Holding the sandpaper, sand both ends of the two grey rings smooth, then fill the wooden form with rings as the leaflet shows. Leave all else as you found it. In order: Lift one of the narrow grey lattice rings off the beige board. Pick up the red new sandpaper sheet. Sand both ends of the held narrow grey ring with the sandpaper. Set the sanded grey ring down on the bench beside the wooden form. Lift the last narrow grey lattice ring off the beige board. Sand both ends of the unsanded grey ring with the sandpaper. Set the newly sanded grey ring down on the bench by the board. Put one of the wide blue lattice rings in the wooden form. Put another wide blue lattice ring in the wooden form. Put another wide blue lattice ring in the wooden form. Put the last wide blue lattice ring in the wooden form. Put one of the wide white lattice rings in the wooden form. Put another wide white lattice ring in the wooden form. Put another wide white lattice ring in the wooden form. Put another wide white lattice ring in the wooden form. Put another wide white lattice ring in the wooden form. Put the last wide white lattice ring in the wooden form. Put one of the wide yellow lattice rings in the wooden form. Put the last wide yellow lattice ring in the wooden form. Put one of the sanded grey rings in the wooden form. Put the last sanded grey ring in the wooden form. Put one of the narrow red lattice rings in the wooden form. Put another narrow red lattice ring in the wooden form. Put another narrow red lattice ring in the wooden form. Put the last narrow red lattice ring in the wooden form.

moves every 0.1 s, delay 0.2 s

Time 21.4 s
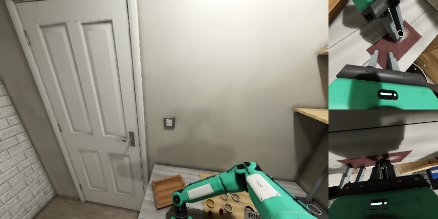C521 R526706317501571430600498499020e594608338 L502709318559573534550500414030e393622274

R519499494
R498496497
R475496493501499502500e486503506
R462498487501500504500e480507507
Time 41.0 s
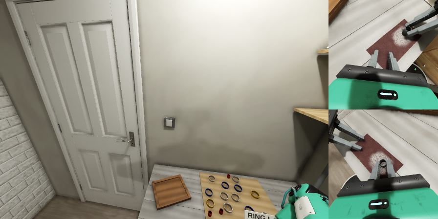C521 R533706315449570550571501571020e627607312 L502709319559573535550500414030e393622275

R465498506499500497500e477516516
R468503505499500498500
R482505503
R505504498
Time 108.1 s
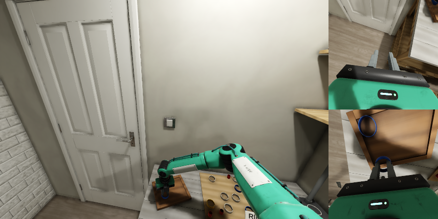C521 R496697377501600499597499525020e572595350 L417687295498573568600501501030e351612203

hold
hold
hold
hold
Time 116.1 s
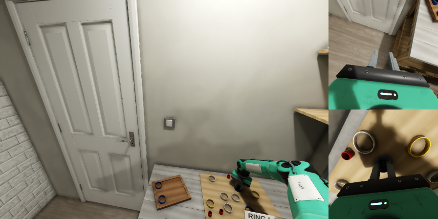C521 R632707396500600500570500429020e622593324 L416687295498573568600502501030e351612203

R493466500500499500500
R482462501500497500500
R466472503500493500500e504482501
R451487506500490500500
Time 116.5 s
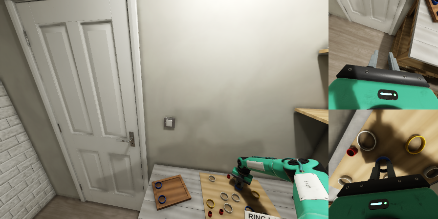C521 R628696396500600500572499430019e627585321 L416687295498573568600502501030e350612203

R443497508500488500500
R443499507500488500500
R444499506500488501500
R444498506500489501500
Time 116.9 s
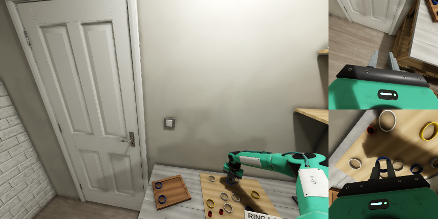C521 R607693399501600500582499443020e624584325 L416688295498574568600502501030e351612203

R443498506500489500500e476504521
R443498507500488500500
R443499507500488500500
R444499507500488500500
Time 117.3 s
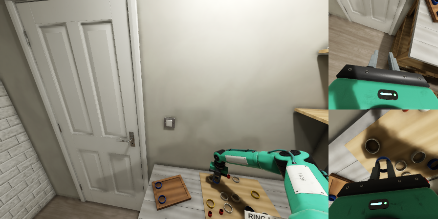C521 R583693403500600500590500457020e615585333 L416687295498573568600502501030e351612203

R443499507500488500500
R444499506500488500500e466505519
R444499506500489500500e464505519
R444498507500489500500e462506517
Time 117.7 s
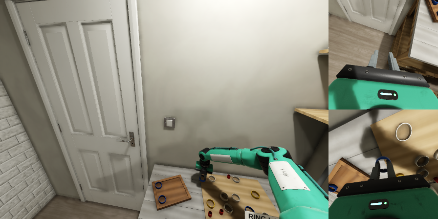C521 R560693406500600499597499474020e603588340 L416688295498573568600502501030e351612203

R443498507500488501500e460508516
R444500506500488501500e458508514
R450506505500489500500
R458511504501491500500
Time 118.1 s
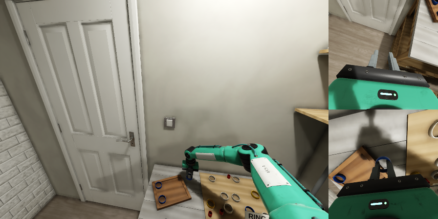C521 R536693409500600499600500490020e587590347 L416687295498573568600502501030e351612203

R475516502501495500500
R490516501
R498510500
hold
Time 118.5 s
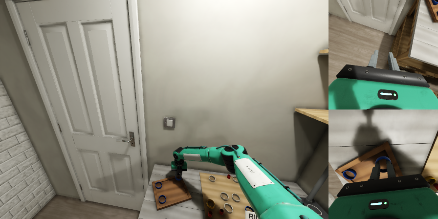C521 R525698411500600500600500499020e576596349 L417687295498573568600501501030e351612203

R500499499
hold
hold
R501500498
R500502498
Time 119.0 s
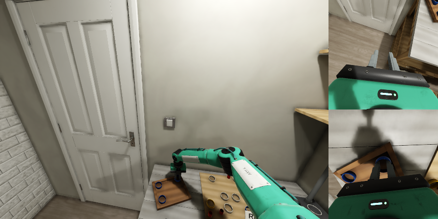C521 R524700411500600500600500499020e575597349 L416687295498573568600501501030e351612203

R500503498
R500503499
R501504499
R501504499
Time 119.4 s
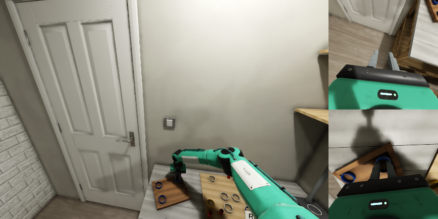C521 R524701410500600500600500499020e574598348 L416687295498573568600501501030e351612203

R501504499
R501504500
R500504500
R500504500
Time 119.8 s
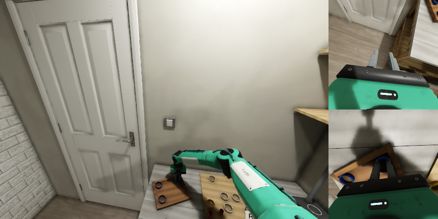C521 R525704411500600500600500499020e573599348 L416687295498573568600502501030e351612203

hold
hold
hold
R501499499500499500496
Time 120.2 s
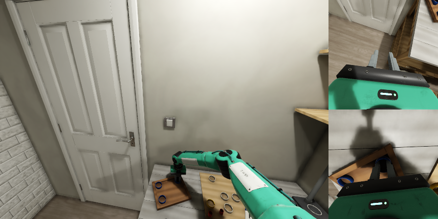C521 R524705411500600500600500499020e573600348 L416687295498573568600501501030e351612203

hold
R500499499500500500500
hold
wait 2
R500491499500500500493
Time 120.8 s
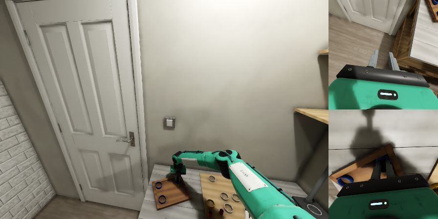C521 R524705411500600500600500499016e572600348 L416687295498573568600501501030e351612203

R501481498
R507469496500501500500e517478503
R515464493500504500500
R529473486500508500500
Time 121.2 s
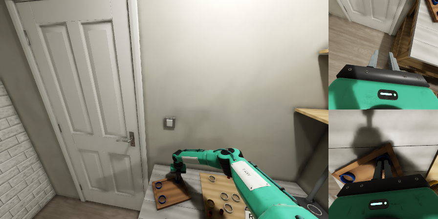C521 R525698410500600500600500499007e577596348 L416687295498573568600501501030e351612203

R542488479500512500500
R550498476500514500500
R550500476500515500500e542491483
R550501475499514500500e539490482
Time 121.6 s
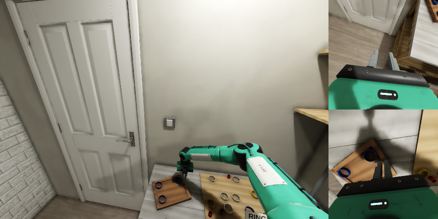C521 R543692402500600500598500481007e595588344 L416687295498573568600501501030e351612203

R549500476499514500500
R549499476500514500500
R549500475500514500500
R550500475500514500500
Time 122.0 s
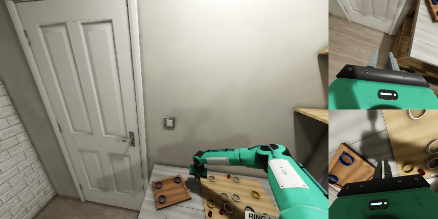C521 R564692392500600500592500461007e612584335 L416687295498573568600501501030e351612203

R549500475500514500500
R549499476500514500500
R549500476500514500500e525490476
R549500476500514500500e523488476
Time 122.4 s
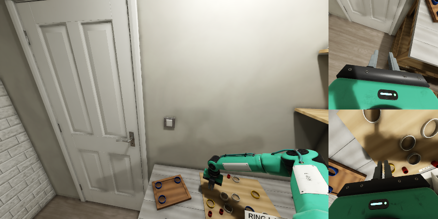C521 R584692382500600500582500443007e626581324 L416687295498573568600502501030e351612203

R548499475500514500500
R549499475500514500500
R549499475500514500500
R549500476500514500500
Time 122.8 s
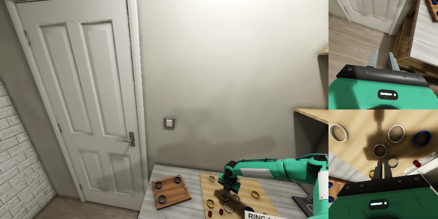C521 R602693374500600500570500429007e636576312 L416687295498573568600502501030e351612203

R547501476500514499500
R544504478500513499500
R538508481500512500500
R525513487
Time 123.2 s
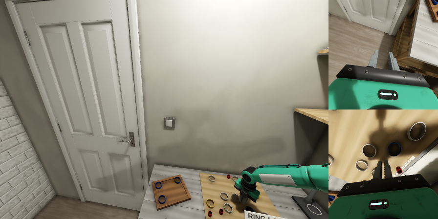C521 R624695363500600500553500415007e642572303 L416687296498573568600502501030e350612204

R511514494500502500500
R502509498
R500503498
R499499498
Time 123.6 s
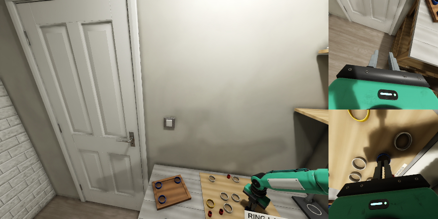C521 R629700361500600500549500413007e642573303 L416688296498574568600502501030e350612203

hold
hold
hold
hold
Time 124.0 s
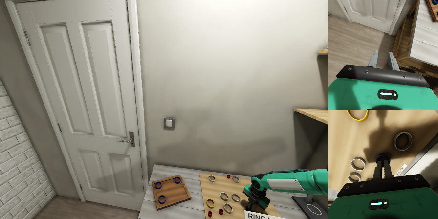C521 R629700361500600500550500413007e642573303 L416687296498573568600502501030e350612203

R498498499
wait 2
R500499499
hold
R500503499
R500510498
